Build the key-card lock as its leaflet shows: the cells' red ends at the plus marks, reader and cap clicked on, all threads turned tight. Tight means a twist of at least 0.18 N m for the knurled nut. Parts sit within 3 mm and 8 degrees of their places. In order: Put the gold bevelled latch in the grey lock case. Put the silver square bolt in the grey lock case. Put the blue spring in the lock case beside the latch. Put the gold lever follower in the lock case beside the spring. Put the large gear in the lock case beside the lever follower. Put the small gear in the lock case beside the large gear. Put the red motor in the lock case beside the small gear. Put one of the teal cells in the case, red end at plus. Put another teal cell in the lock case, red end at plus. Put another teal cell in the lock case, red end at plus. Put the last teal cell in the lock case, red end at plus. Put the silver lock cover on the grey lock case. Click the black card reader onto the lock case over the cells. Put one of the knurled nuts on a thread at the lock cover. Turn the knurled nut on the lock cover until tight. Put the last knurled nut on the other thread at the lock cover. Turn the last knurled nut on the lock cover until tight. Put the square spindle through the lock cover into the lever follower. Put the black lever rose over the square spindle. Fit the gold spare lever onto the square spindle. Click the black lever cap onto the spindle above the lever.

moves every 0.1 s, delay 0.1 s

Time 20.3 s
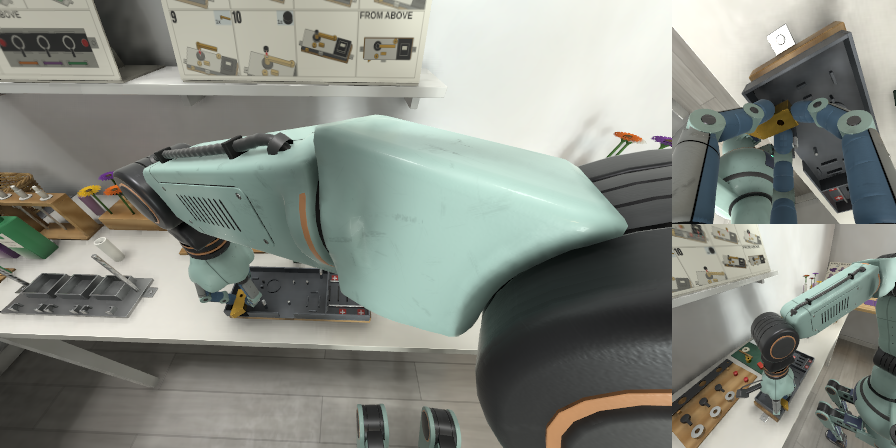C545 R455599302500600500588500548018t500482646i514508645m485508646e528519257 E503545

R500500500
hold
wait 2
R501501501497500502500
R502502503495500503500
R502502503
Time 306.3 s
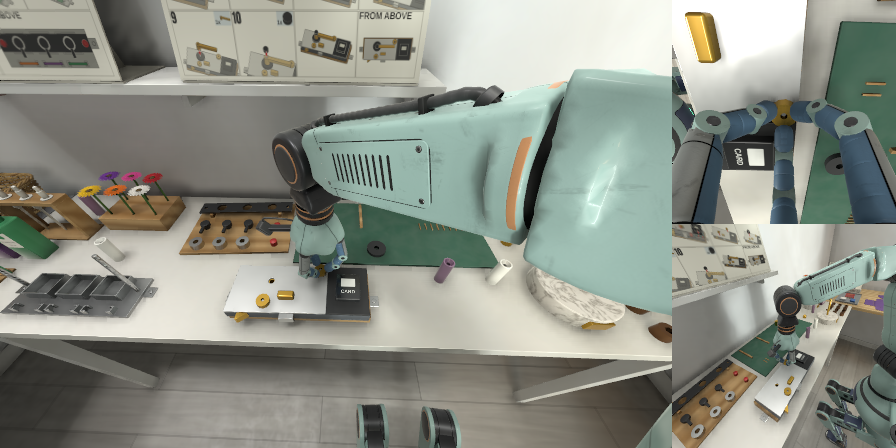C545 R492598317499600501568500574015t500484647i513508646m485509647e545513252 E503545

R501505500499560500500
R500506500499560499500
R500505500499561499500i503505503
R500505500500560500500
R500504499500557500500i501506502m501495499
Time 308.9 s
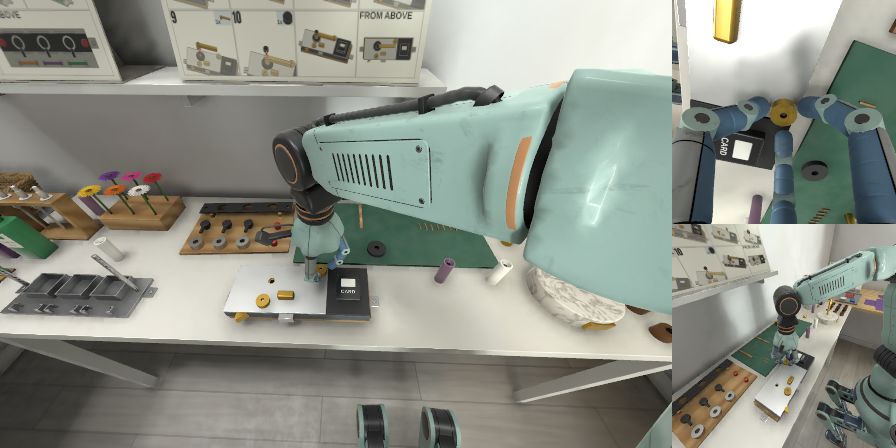C545 R492598317500600500525500597030t500477647i520511647m480511646e545513252 E503545

hold
hold
hold
Rt500506500i496498500m504498500
hold
Rt500506500i495498500m504498500
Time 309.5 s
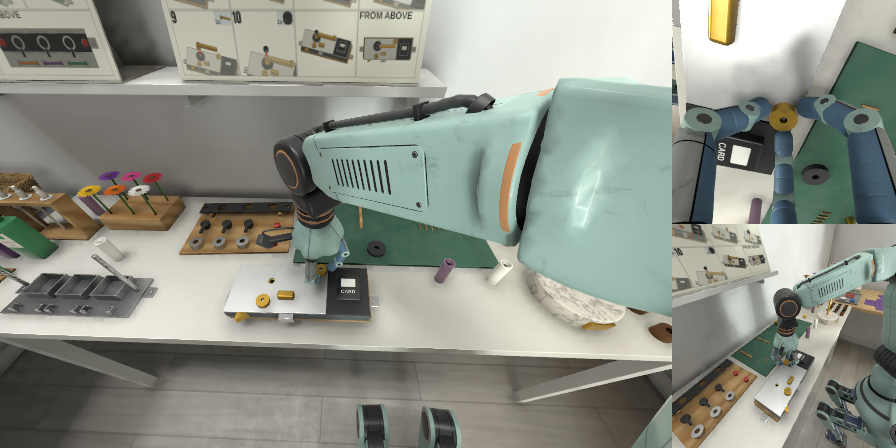C545 R492599317500600500525500597024t500480647i517510647m482510647e545513252 E503545

Rt500501499i495497500m504498500
Rt500502499i499499500m501499500
Rt500511495i489493494m512493494
Rt500521490i478487485m523487485
Rt500523488i475486482m526485482
Rt500518491i479488487m521488487
Rt500519490i478487485m522488486
Rt500518491i480488487m521489488
hold
Rt500520489i477486484m524488485
R500500501500504500500t500523487i473484480m528486481
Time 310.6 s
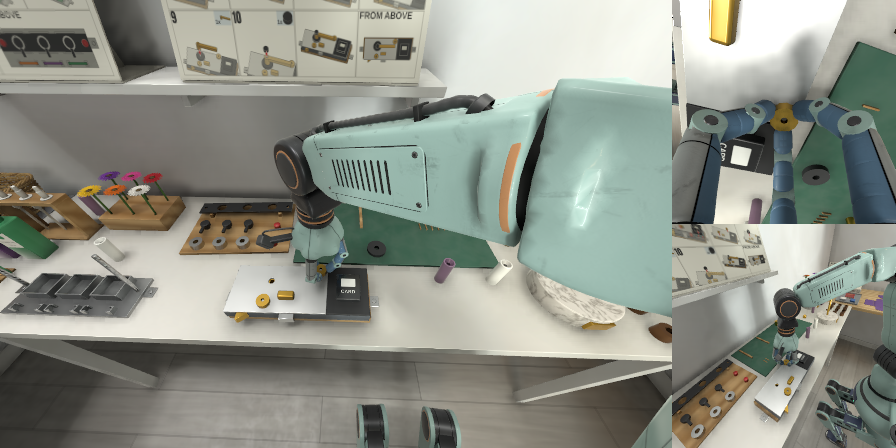C545 R492600317500600500525500597019t500483647i515509646m484508646e545513252 E503545

R500500501500511500500t500524486i472483479m529485480
R500500501500515500500
R499500501500517500500m527485480
R499499501500518500500i471485479m526484481
R499499501500517500500
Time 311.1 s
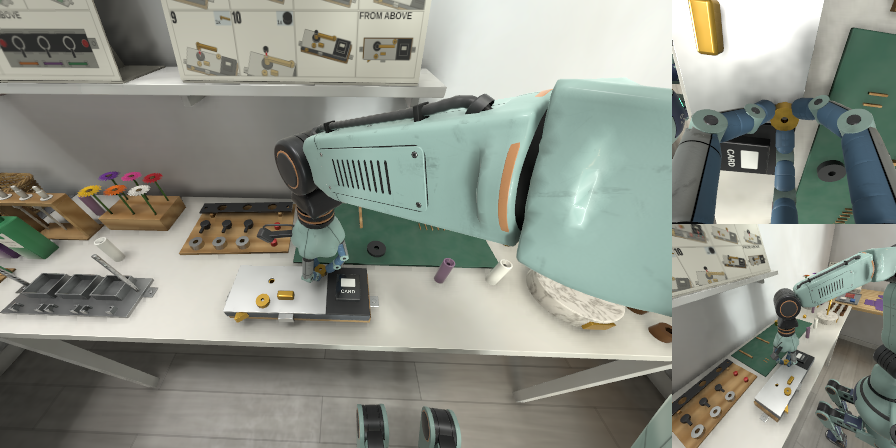C545 R492600317500600500546501589018t500483647i516507646m486510646e545513253 E503545

R499500501500515500500i469487479m525482481
R499500501501511500500
R500499501501507500500i470489479m524479480
R501499500500506500500t500521488i473492483m522480483
R500499500500506500500t500517492i477496488m516482488
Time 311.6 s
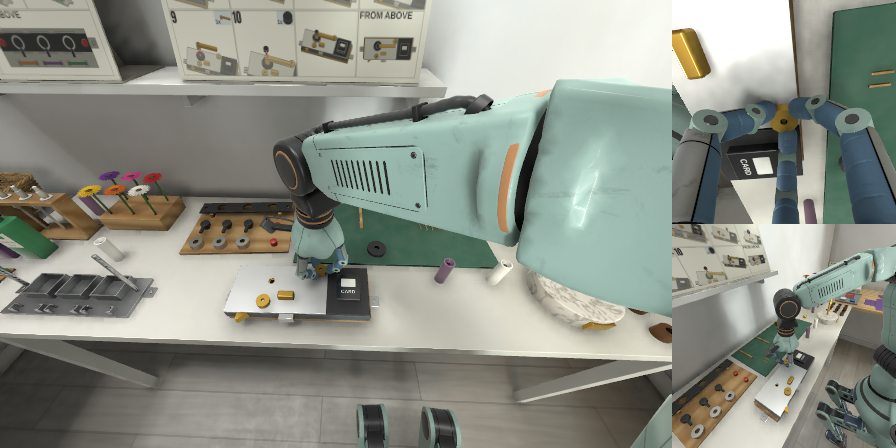C545 R492600317500600500564500577017t500483646i515504645m487512646e545513253 E503545

R500499500500506500500t500519490i474495486m518480486
R500499500500508500500t500522488i472494483m521478482
R501499500500513500500t500524486i469493480m524476479
R501499500500513500500i469494480m523475479
R501499500500510500500
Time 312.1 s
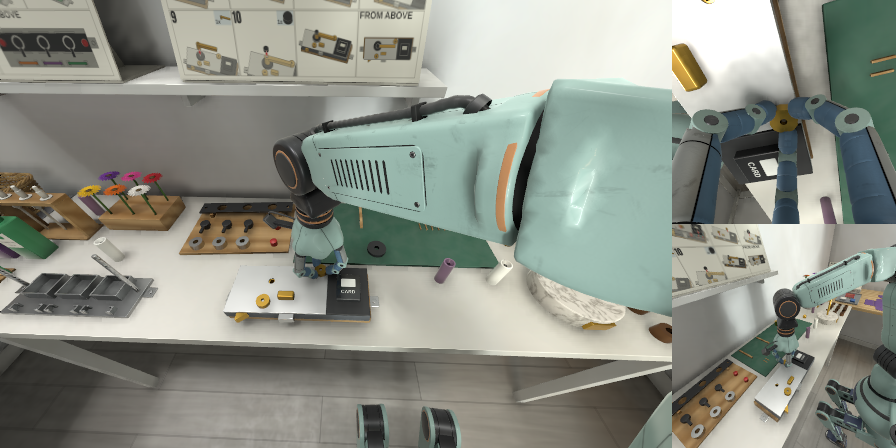C545 R492600317500600500576500565017t500484646i515504645m487512646e545513253 E503545

R501499500500507500500i468495480m522474479
R501499500500506500500
R501499500500506500500
R501499500500506500500i468497480m522472479
R501499500500506500500
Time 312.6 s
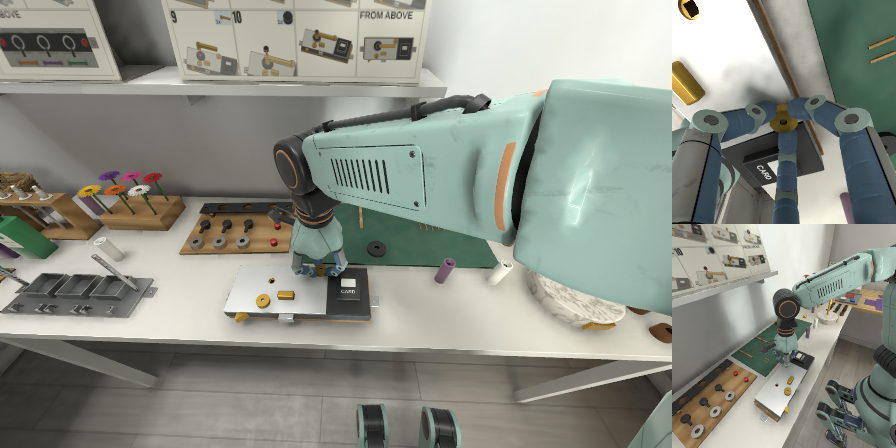C545 R492600317500600500583501555017t500484646i515504645m487512646e545513253 E503545

R501499500500506500500
R501499500500506500500t501523487i468498481m521471479
R500500500500499500500
Rt501524486i467499481
hold
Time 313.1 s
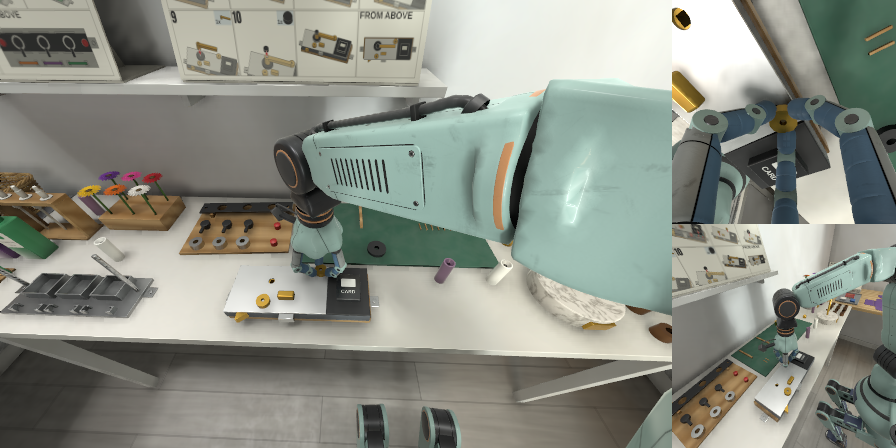C545 R492600317500600499586501552017t500484646i514505645m485510646e545513253 E503545

hold
Rt501523487i468499481m523472478
R501500499500502500500
R501500499500505500500
R501499500500507500500
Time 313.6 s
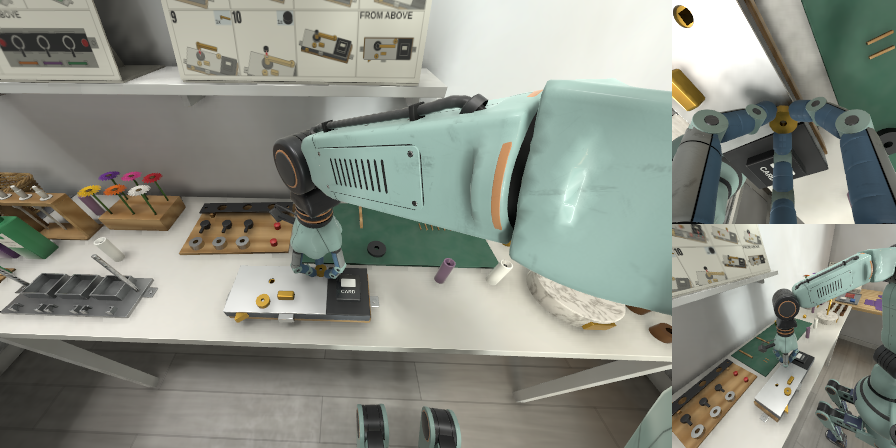C545 R492600317500600499586501551017t500484646i513506645m482508646e545513253 E503545

R501499499500506500500t501522487m526476478
hold
hold
R500500500500500500500
Rm527477478
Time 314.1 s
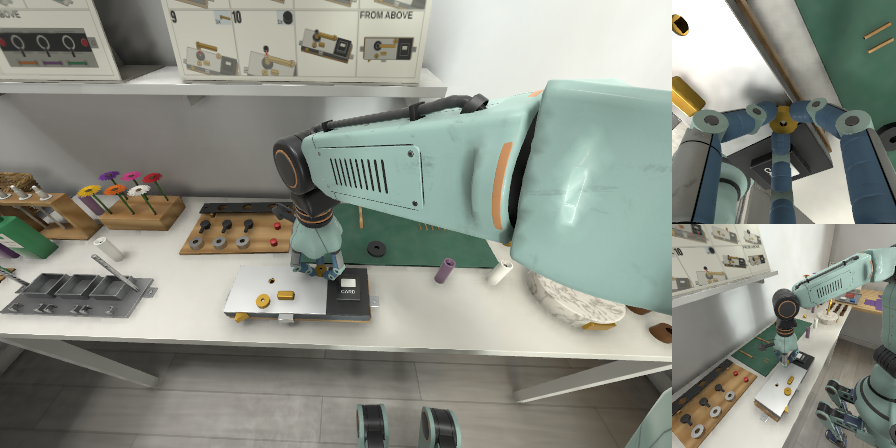C545 R491600317500600499589501546017t500485646i513507645m481507646e545514253 E503545

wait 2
Rt500517491i474496485m525483483
Rt500507497i490498496m510492495
Rt500499500i501500500m499500500
Rt500497500i502502500m497501500
Rt500496500i503503500m496501500
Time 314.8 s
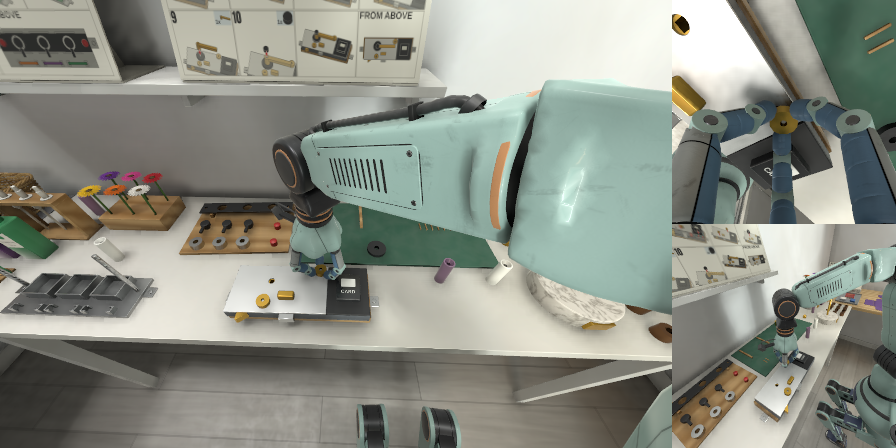C545 R491600317500600499589501546021t500482646i515507646m480509647e544514253 E503545

hold
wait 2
R500500500m497501501
R501497499
R501493499500501500500
R501492500t500499500i501501500m501500500
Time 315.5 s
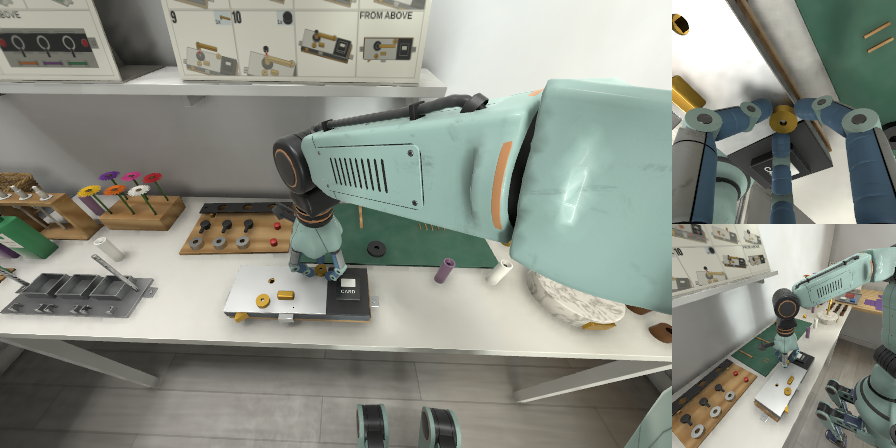C545 R492599317500600499589501546028t500480646i517509646m476510647e545513252 E503545

R500493500t500498500i502502500m503501499
R500495500i502502501
Rt500498501i502502501m502501500
Rm501501500
Rt500499500
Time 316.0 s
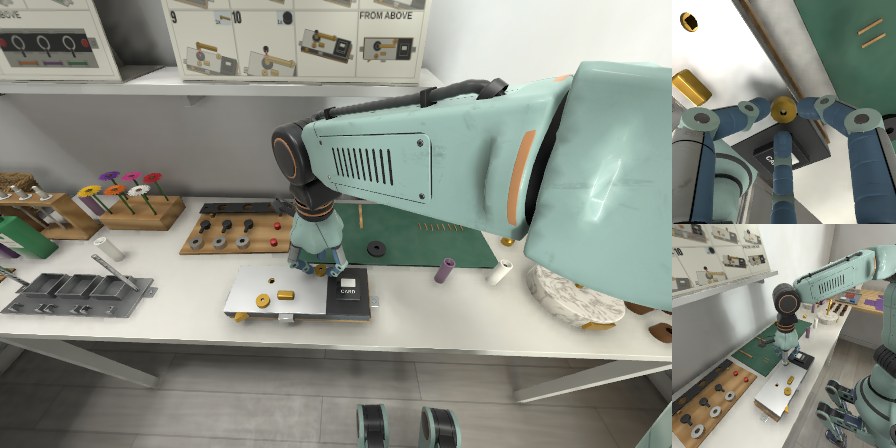C545 R492596317500600499589501545030t500477647i520512647m479512647e545513252 E503545

Rt500505500i496498500m504498500
R504497502500501500500t500506500i496497500m504498500
R509494504i496497500m504498500
R516493506500503500500t500502499i497498499m503499499
R522493509500504500500t500508497i490495496m510495496
R528494511500506500500t500501500i499500500m502499500
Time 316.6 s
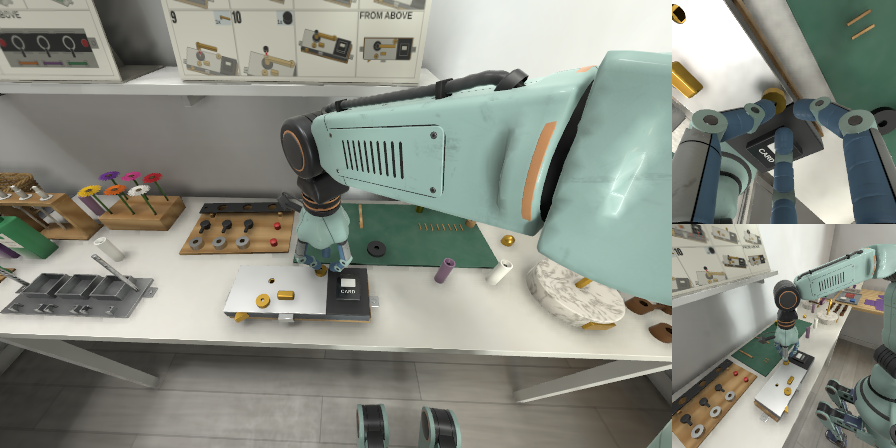C545 R497594319499600499591501542019t500483646i515508646m484509646e547512251 E503545

R533495513500507500500t500499501
R538496515501508500500i504502502
R541496516501509500500
R544496517500509499500t500499500
R546497519500510499500
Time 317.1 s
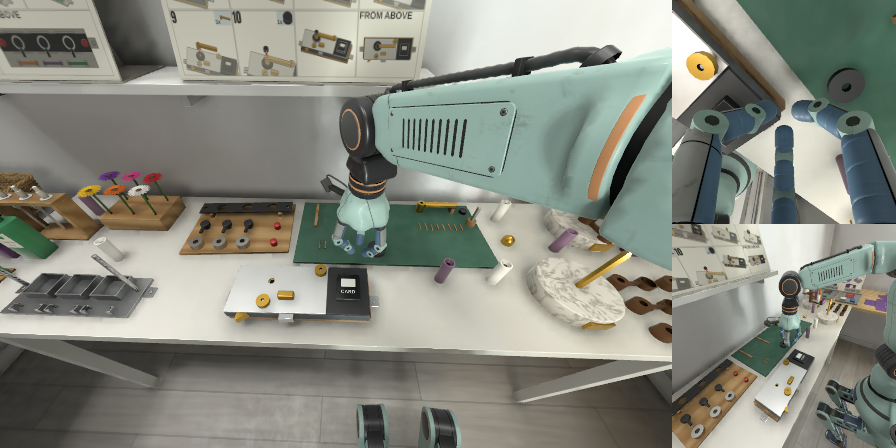C545 R517591327498600500596502529017t500483647i514508647m486508646e551512249 E503545

R549498520501511499500
R550498520501511499500
R551498521500511499500
R552499522500511499500
R552500523500512499500
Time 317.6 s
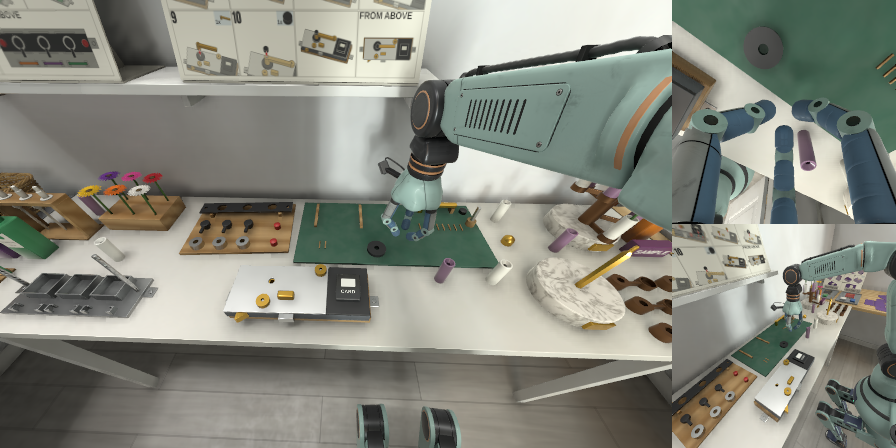C545 R543590338499600500600501509018t500483647i514508647m486508646e553513254 E503545

R551500523501512499500
R550500523501511499500
R548500522500510499500
R545501522500510499500
R543502521500510499500
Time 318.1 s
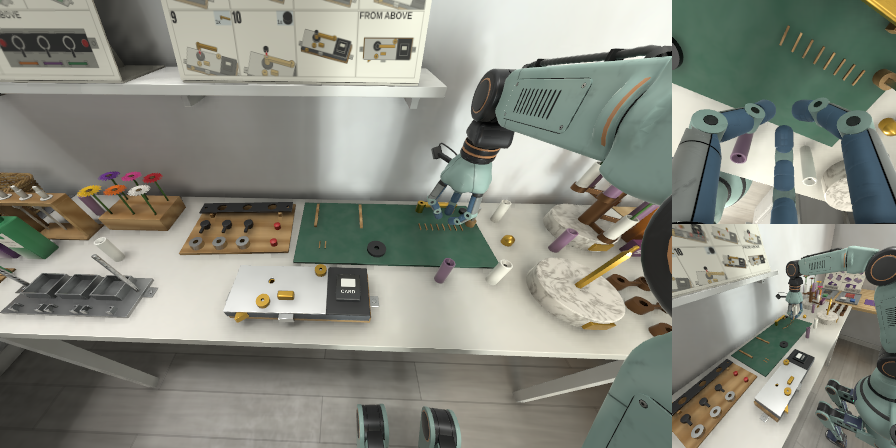C545 R571590351499600500599501488018t500483647i514508647m486508646e558520266 E503545

R540502519500509499500
R537502519500507499500
R532502517500506499500
R527502514500505499500
R521502511500504499500
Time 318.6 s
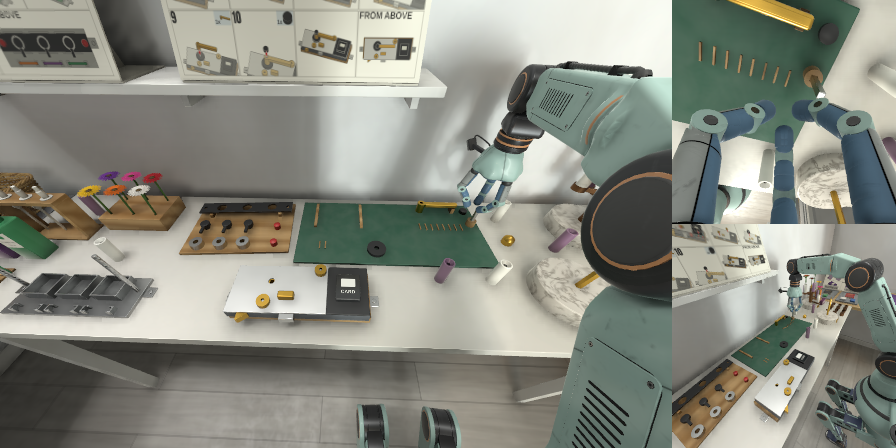C545 R591590361499600500596501474018t500483647i514508647m486508646e566529278 E503545

R516503508
R509502505500501500500
hold
R500500500
hold
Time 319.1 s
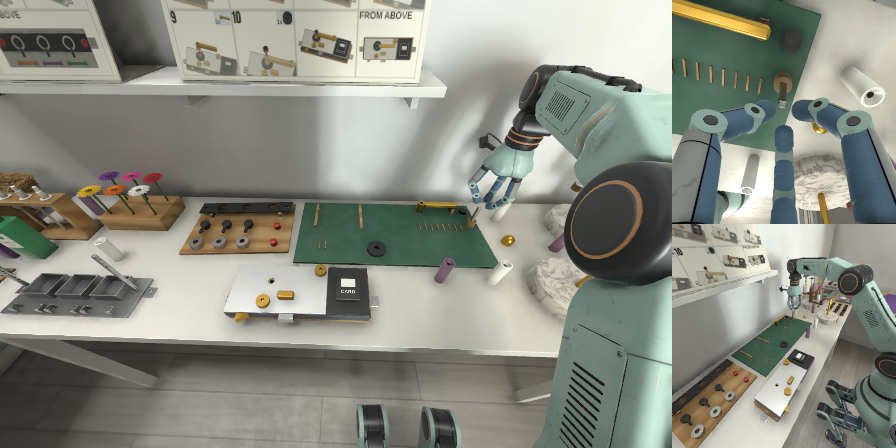C545 R596591364499600500596500471018t500483647i514508647m486508646e569533282 E503545

hold
R499503500501499500500
R498506501501498500500
R498509501
R499512501
R500512500
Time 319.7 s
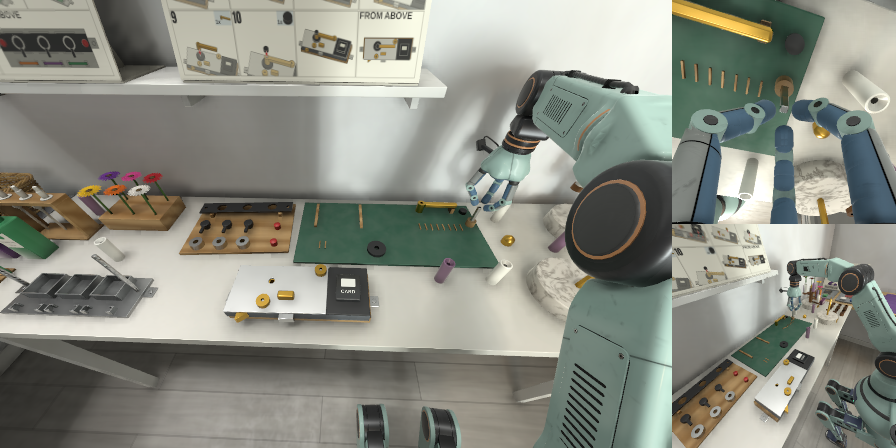C545 R596594364499600500596501472018t500483647i514508647m486508646e569532281 E503545

R500511500
R500508500
R500505500
R500503500
hold
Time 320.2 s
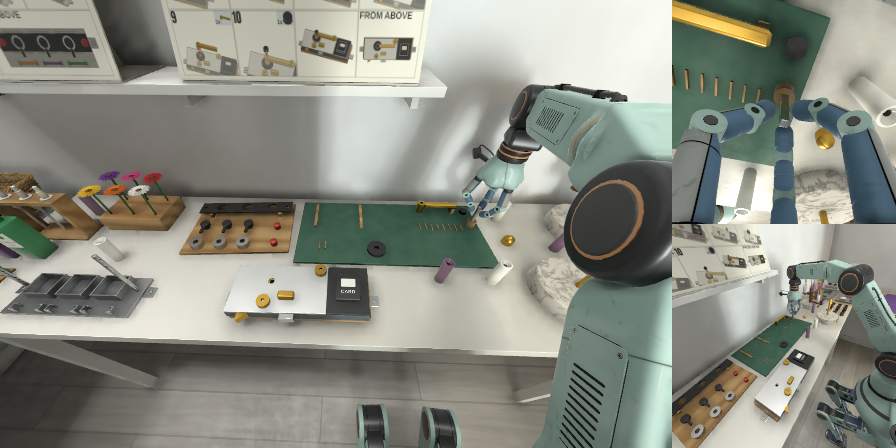C545 R596599364499600501596501472018t500483647i514508647m486508646e568532281 E503545

hold
Rt500505500i496498500m503498500
hold
Rt500505500i495497500m504498500
Rt500505500i495497500m504498500
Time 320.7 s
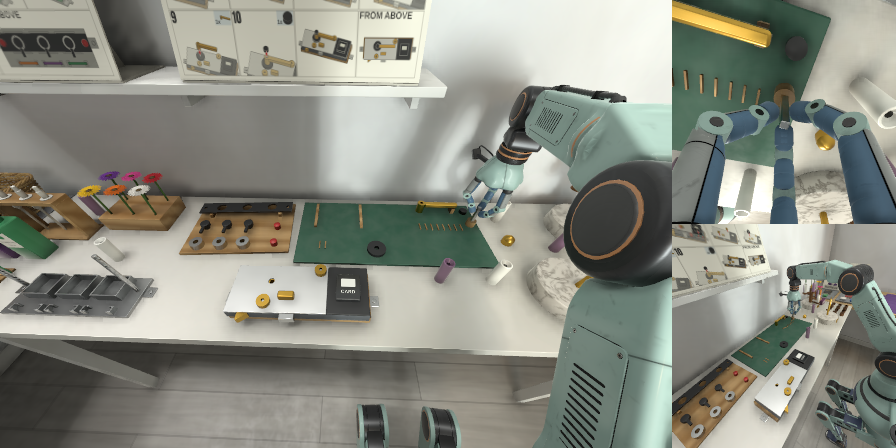C545 R596599364500600501596501472010t500488647i511507647m488507646e568532281 E503545

Rt500505500i495497500m504498500
Rt500500499i500500499m502499500
Rt500504497i493496495m506496496
Rt500509494i487492491m512493492
Rt500512494i485491491m513492491
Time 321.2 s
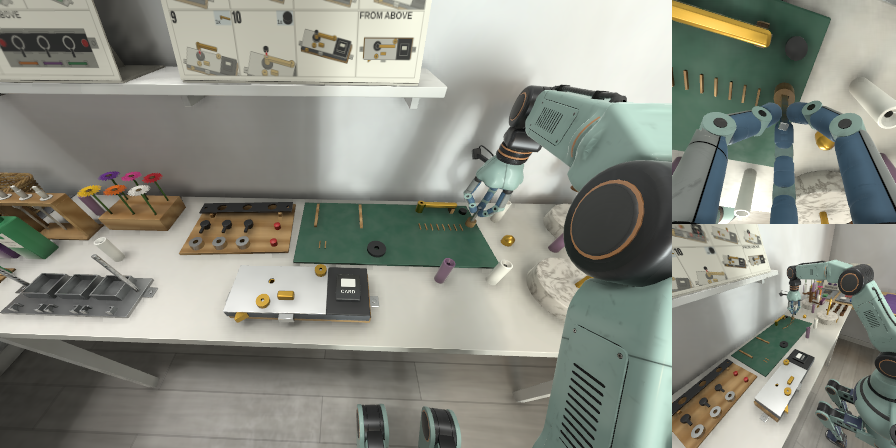C545 R596599364500600501596501472005t500490646i509505646m491505646e568532281 E503545

Rt500509496i488493493m510495494
hold
hold
R500498500
R500496500
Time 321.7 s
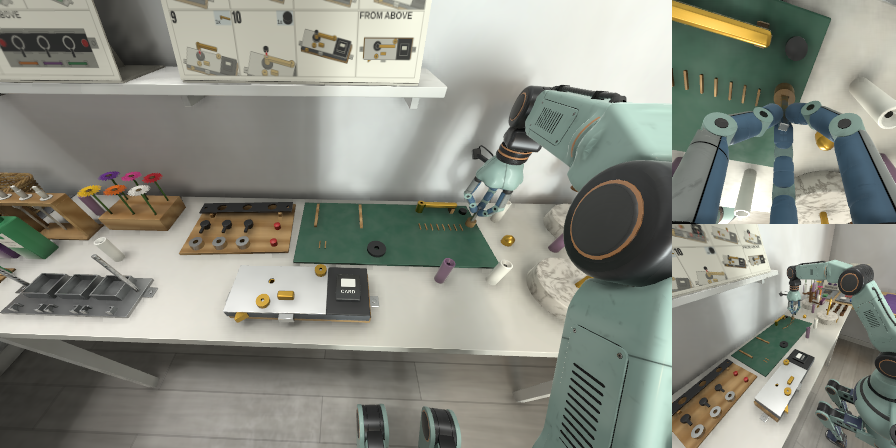C545 R596599364500600501596501472005t500490646i509505646m491505646e568532281 E503545

R500493500
R500491500
R500489500
R499487499500499500500
R495487496
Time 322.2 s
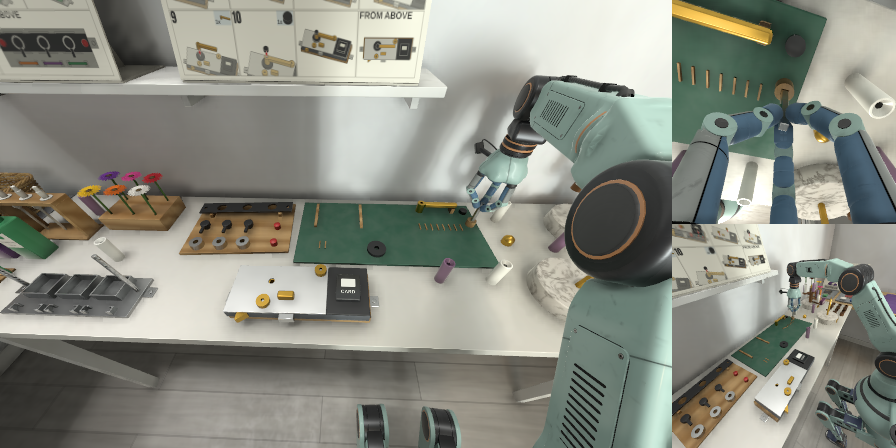C545 R595594364500600501596501473005t500490646i509505646m491505646e568532281 E503545

R489488494500498500500
R481489490500495500500
R476490487500493500500
R471490485500491500500i487493493m511495494
R467492484500489500500
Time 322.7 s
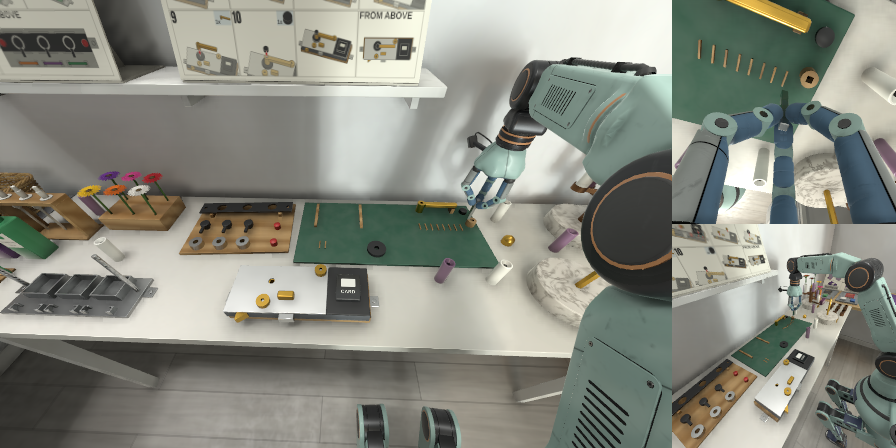C545 R585588358500600501599500483005t500490646i509505646m491505646e563525273 E503545

R464492482500488500500
R460492480500486500500
R457493479500484500500t500510495i486492491m513495493
R454495479500483500500t500511494i484491490m514494492
R451495479499482501500t500512494i483490489m515493491
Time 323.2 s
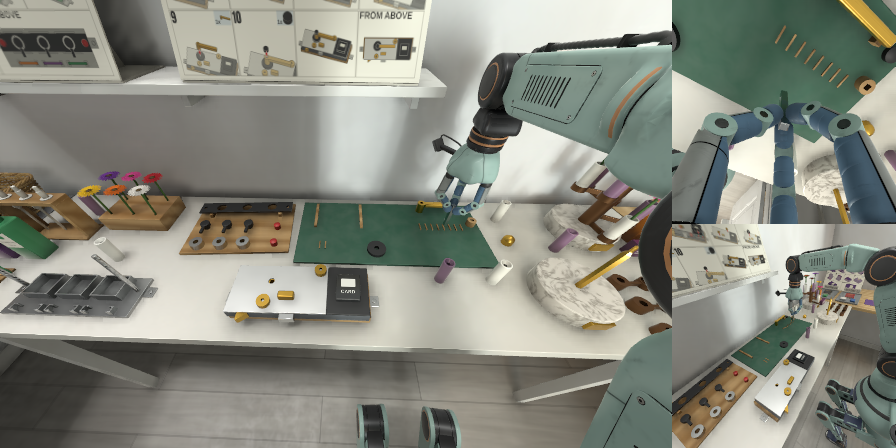C545 R562584347501600502599499511004t500491646i509505646m491505646e555516260 E503545

R450495478499482501500
R449496478499481500500
R447496478499480500500
R446497480499480501500
R446498480499480501500
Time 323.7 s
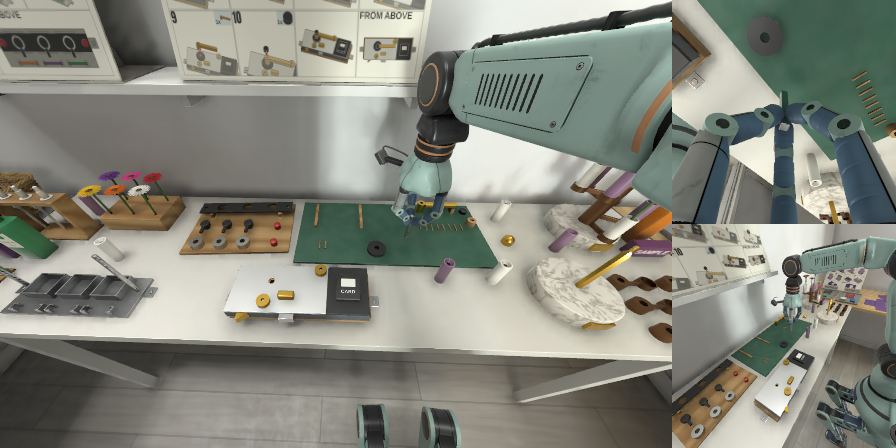C545 R534582335501600501589499546004t500491646i509505646m491505646e552512250 E503545

R446498480500480501500
R445498480499480501500
R446499481499481501500
R447500482499481501500
R448501483499482501500
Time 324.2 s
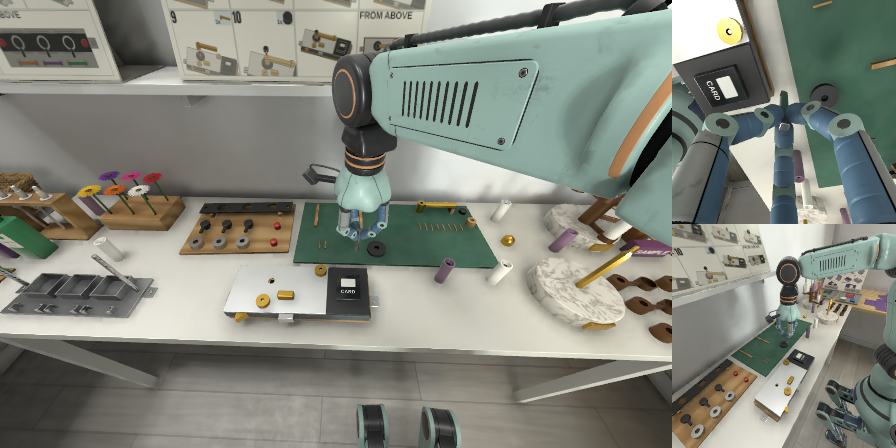C545 R505581324501600501566499575004t500491646i509505646m491505646e549512249 E503545

R451501484499483500500
R453502485499484500500
R456502486500485501500
R460503487500487501500
R463503488499489501500
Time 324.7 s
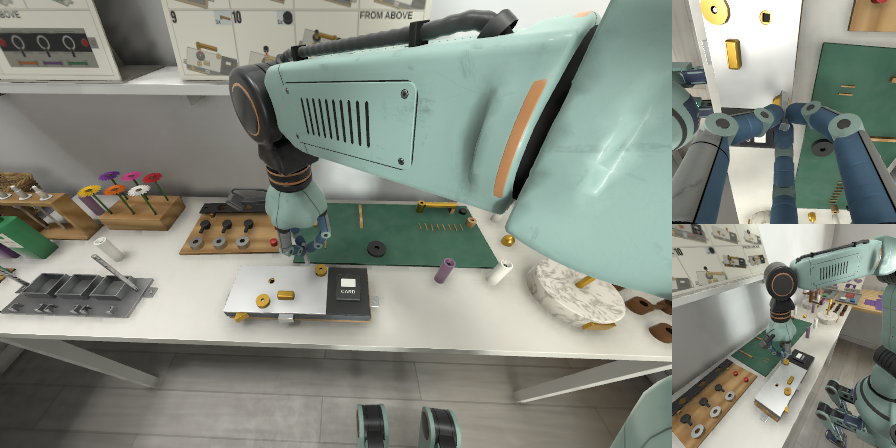C545 R481582316501600501542499591004t500491646i509505646m491505646e541514254 E503545

R468503490499491501500t500510495i484491490m514495492
R473503491500492501500t500508495i486492491m513496493
R479503493500494501500t500507496i487493492m511497494
R485502495
R492501498500499500500
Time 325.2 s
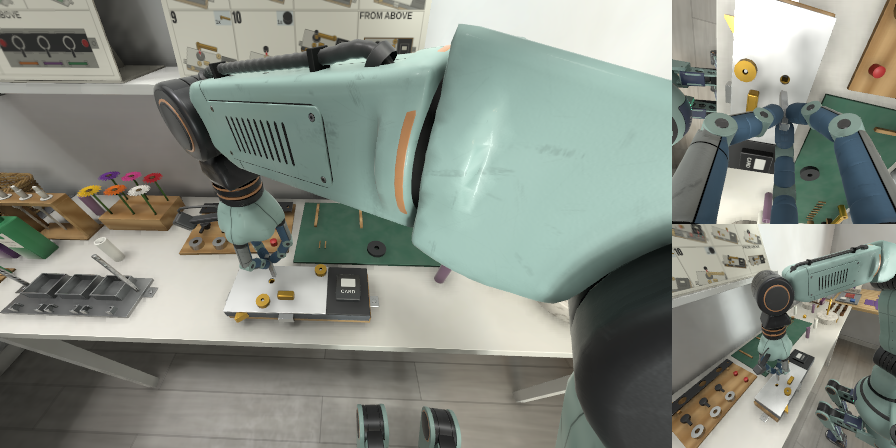C545 R467584311500600500530500595004t500491646i509505647m491506646e534516256 E503545

Rm511496494
R499500500
hold
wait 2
R500501500500500501500
R500504500
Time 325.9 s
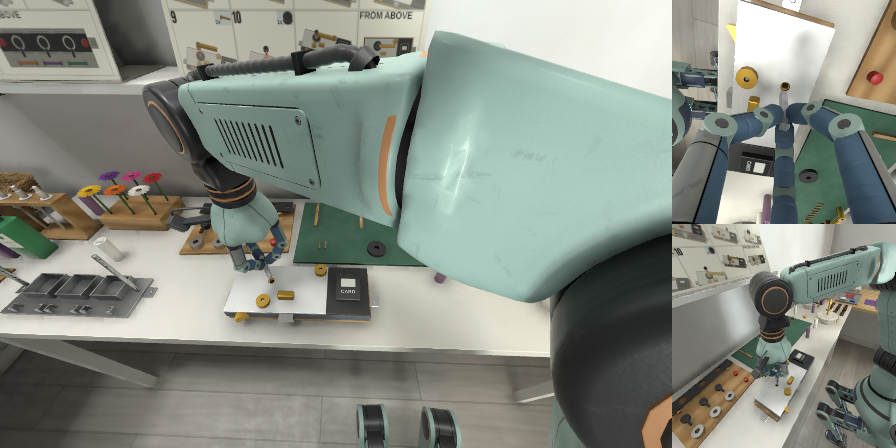C545 R466584311500600500529500596005t500491646i509505647m491506646e534517257 E503545

R500505501
R500506501
R500506501501500501500
R500505500
R500505500
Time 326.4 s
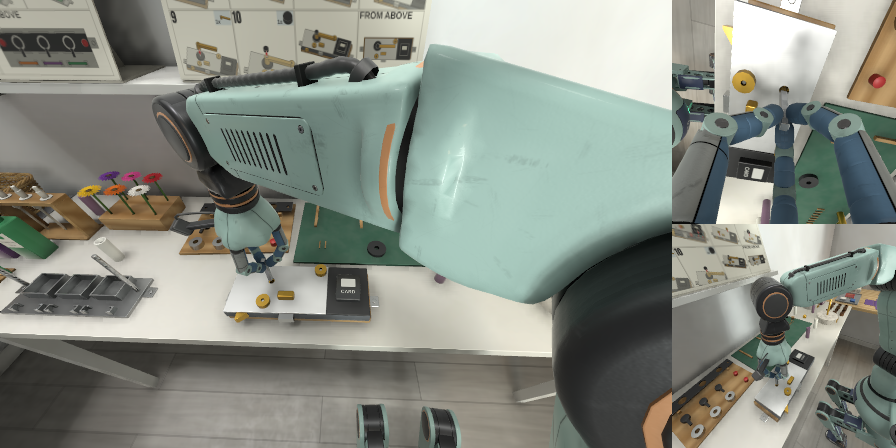C545 R466587311499600501529499596005t500491646i509505647m491506646e534517257 E503545

R500505500
R500504500
R500504500
R500505500
R500505500
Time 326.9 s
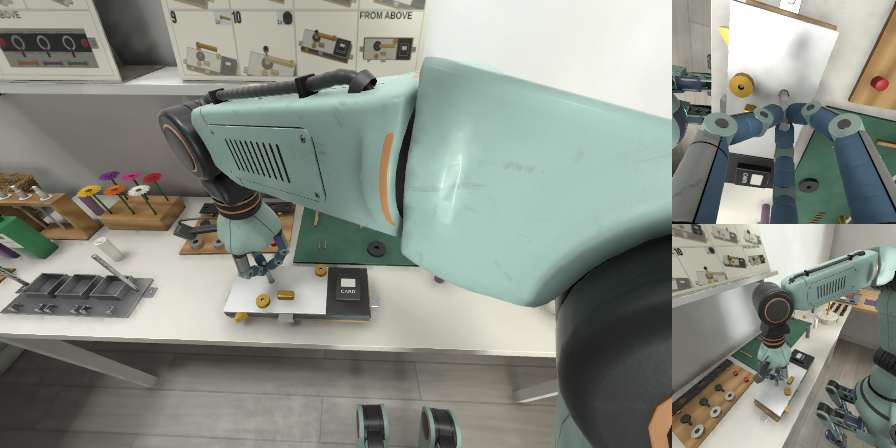C545 R466589311499600501529499596005t500491646i509505647m491506646e534517257 E503545

R500504500
R500504500
R500504500
R500505500
R500505500
